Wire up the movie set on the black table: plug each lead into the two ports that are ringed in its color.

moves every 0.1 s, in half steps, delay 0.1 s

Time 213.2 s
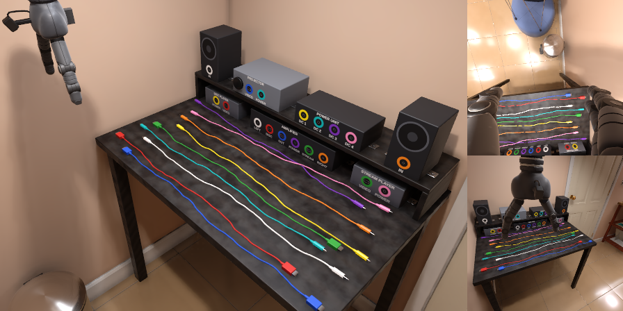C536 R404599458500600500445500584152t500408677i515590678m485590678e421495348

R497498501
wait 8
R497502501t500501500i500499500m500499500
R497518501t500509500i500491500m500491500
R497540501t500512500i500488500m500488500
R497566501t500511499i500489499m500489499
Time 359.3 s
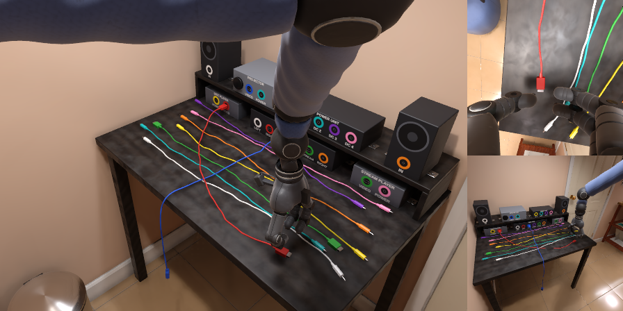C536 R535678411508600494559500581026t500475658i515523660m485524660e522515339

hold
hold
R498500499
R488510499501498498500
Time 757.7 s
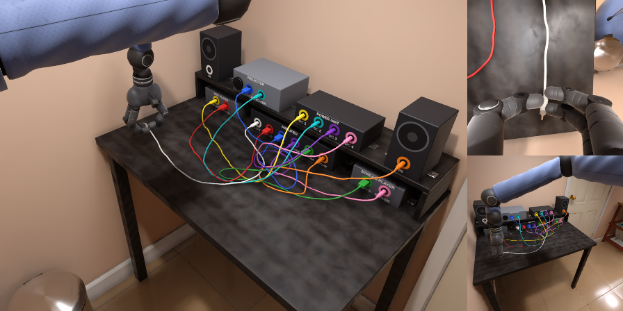C536 R430676527495600504414498449000t500487658i515508659m485511660e494545444

R538444561499530502500
R541466568499534502500
R538478561500536500500
R535486553500536500500
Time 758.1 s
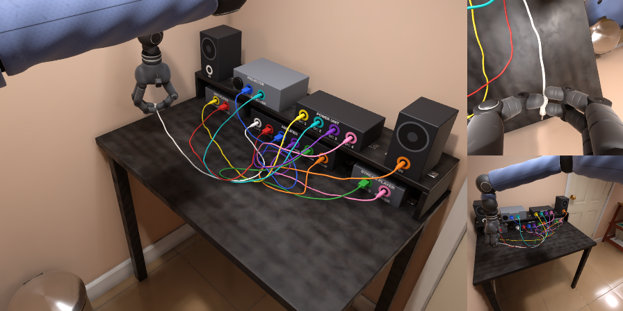C536 R438664539494600504404496471000t500487658i515508659m485511660e493541446

R532486550502536501500
R532484550503536500500e477500525
R533482549501538498500
R532476550500538500500
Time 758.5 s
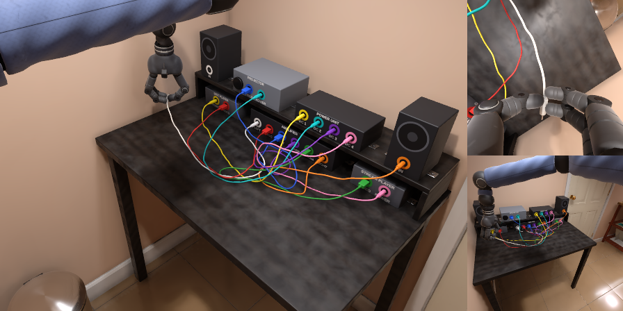C536 R446661553495600506400495502001t500487658i515508659m485511660e488541451

R532474550502536501500
R532470550503536500500
R530466549503536500500
R530464549503536500500
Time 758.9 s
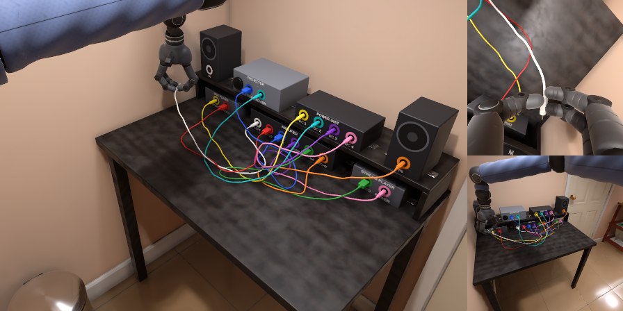C536 R454656565496600508405494530001t500487658i515508659m485511660e483541456

R532466550500536500500
R532464550502536501500
R530468549503536500500e457496538
R528490542501532498500
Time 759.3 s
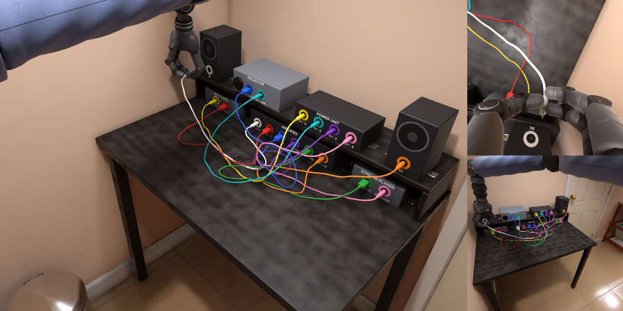C536 R461649576497600509417492555001t500487658i515508659m485511660e476540463

R523510536501524498500
R515524520501514498500
R506526505
R503516500
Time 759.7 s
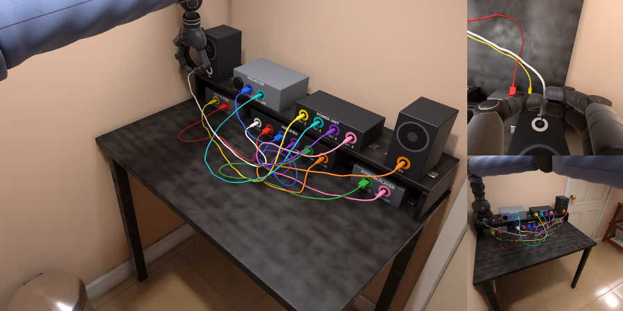C536 R466652583498600509426493567001t500487658i515508659m485511660e471542467

R498506499
R497500498
hold
Rt500521486i500484490m500481489
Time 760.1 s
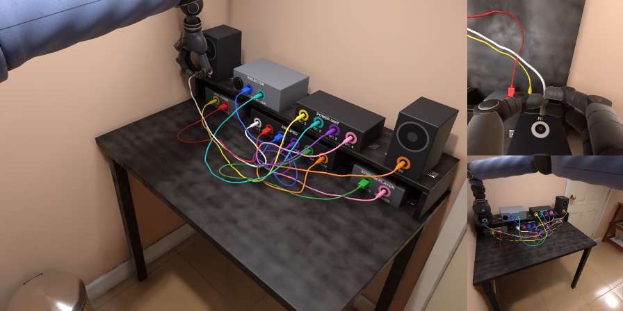C536 R466655583499600510426493567001t500487658i515508659m485511660e471544468

Rt500518488i500487492m500484491
Rt500517489m500484492
Ri500487492
hold
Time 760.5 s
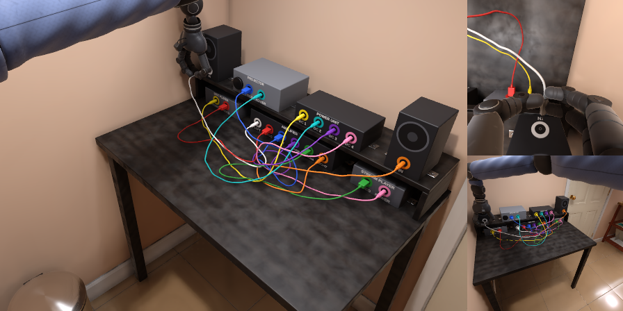C536 R466655583499600510426493567001t500486659i515508660m485511660e471544468

hold
R503496502
R509494507
R511494509
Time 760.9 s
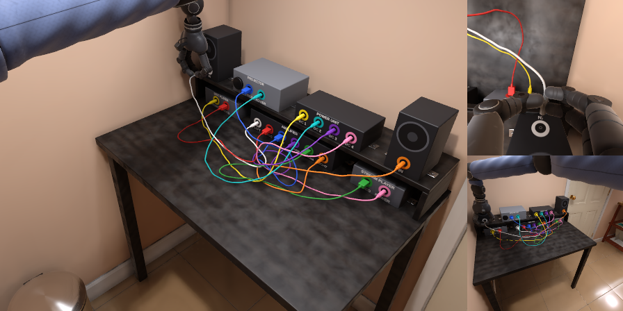C536 R467655584499600510426493567001t500486659i515508660m485511660e470544469

R511494509501498498500
R509496507
R509496507
R506498505
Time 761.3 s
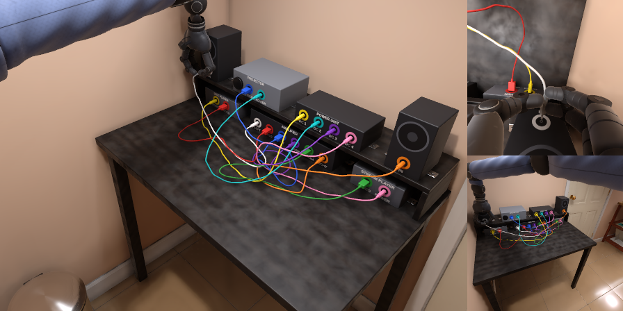C536 R470655587499600510425493566001t500486659i515508660m485511660e467545470

R502500501
R498500499
R500498497
R500498497
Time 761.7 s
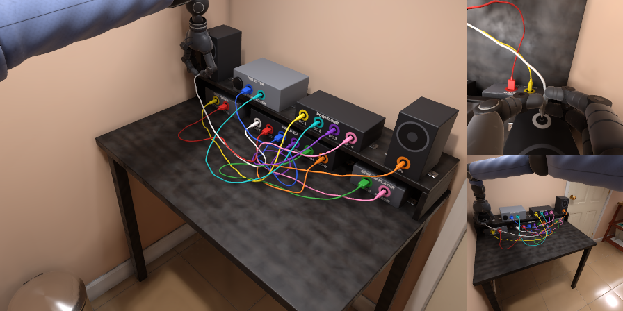C536 R471656588499599510425493566001t500486659i515508660m485511660e466545471

R500498500
R500498500
hold
R501496498
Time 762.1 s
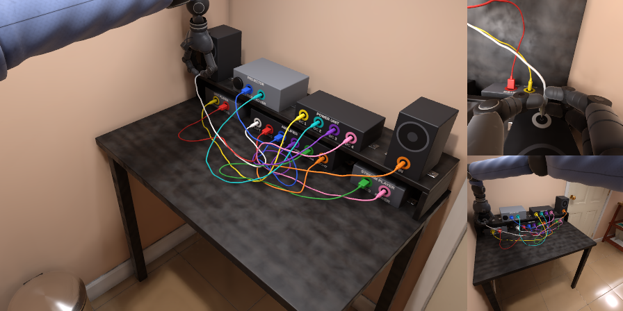C536 R471656588499599510425493566001t500486659i515508660m485511660e466546472

R504494501t500520487i500485491m500482490
Rt500522485i500483489m500480488
Rt500524483i500481488m500478487
Rt500524482i500481487
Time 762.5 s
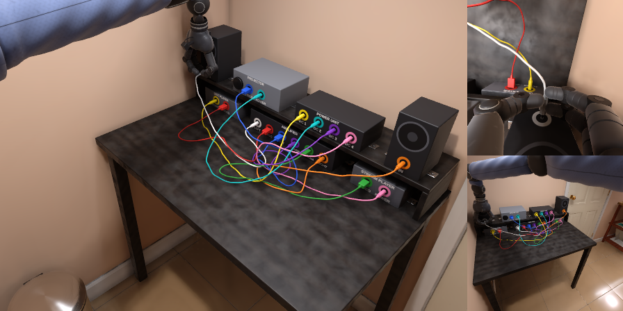C536 R472656589499599510425493566000t500487659i515509660m485511661e465546472

hold
hold
R503496500
R506494502
R508494503
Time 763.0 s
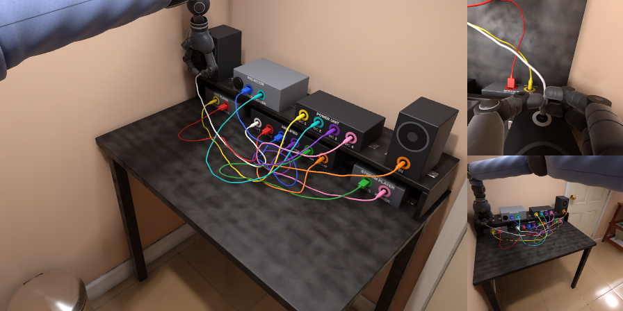C536 R472656589499599510425493566000t500487659i515508660m485511661e465546472

R506494505
R508494506
R509494507
R512494507
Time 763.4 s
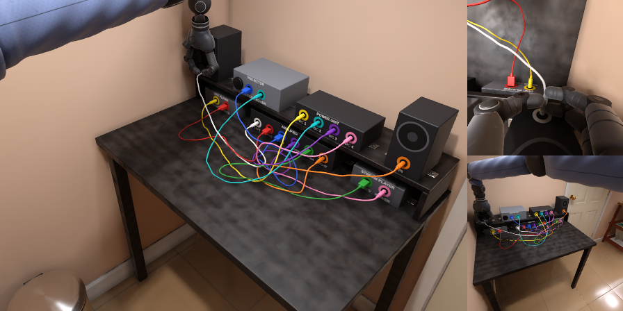C536 R473655590499600510425493566000t500487659i515508660m485511661e463546474

R512496507
R514496508
R516496512
R517496514
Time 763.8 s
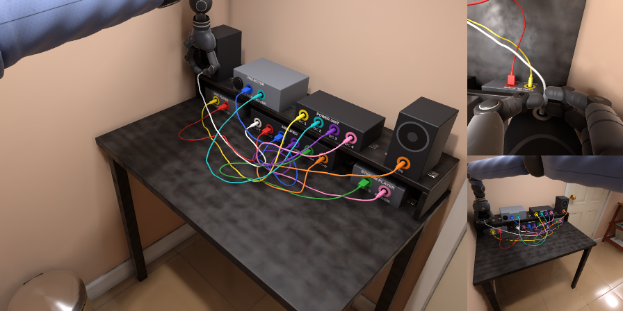C536 R473655591499600509425493566000t500486659i515508660m485510661e460547476

hold
R500500497500500500500
hold
hold
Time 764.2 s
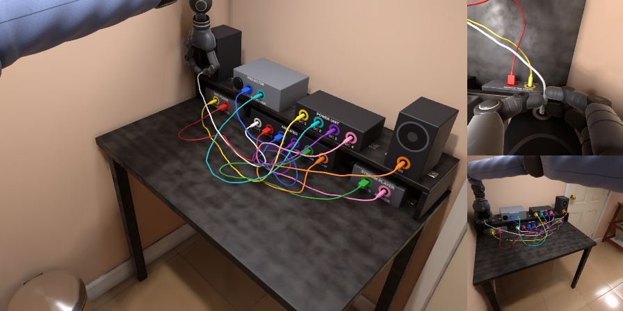C536 R473655590498600509426493566000t500487659i515508660m485510661e460547475

hold
hold
hold
R498494496
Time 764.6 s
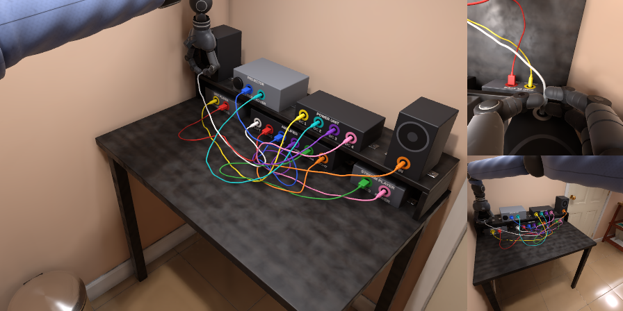C536 R473655590499600509425493566000t500486659i515508660m485510661e461547475

hold
hold
hold
R497494495
hold
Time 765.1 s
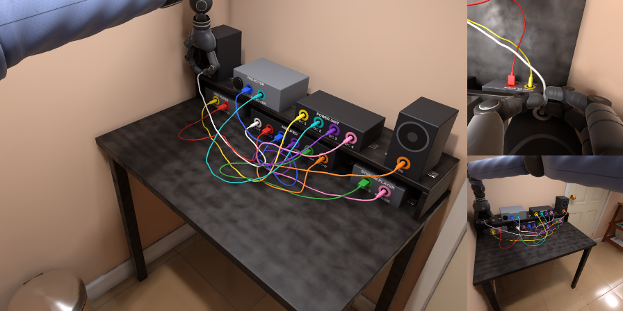C536 R473655590499600509425493566000t500486659i515508660m485510661e461546475

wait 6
Rm500478486
Rt500519486i500487491m500484489
Rt500505494i500499496m500497495
Rt500494500i500510500m500508499
Rt500492500i500511500m500509499
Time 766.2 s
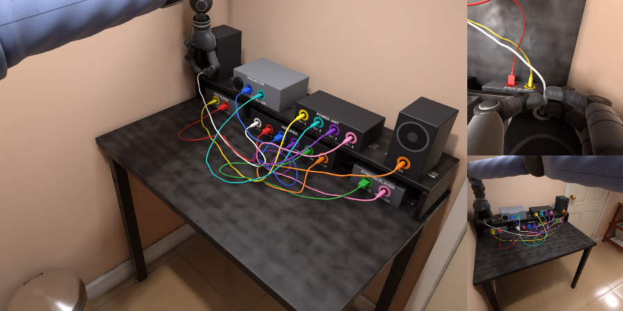C536 R473655590498600509425493566002t500486659i515510659m485511660e462546474

Rt500492500i500510501m500510500
Rt500496500i500505501m500504500
Rt500499500i500501501
R498496496t500501500
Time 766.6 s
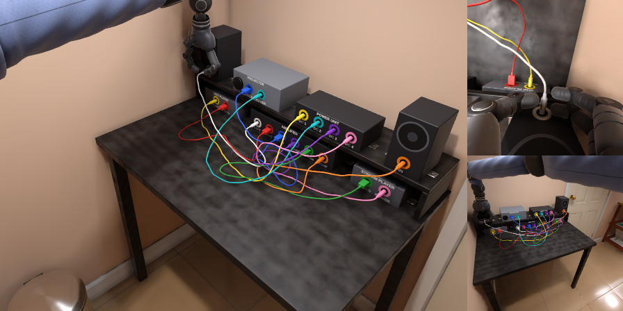C536 R473655590499600509425493566020t500478658i515520660m485520660e462546474

R495482493
R489466489
R476450476
R463442463
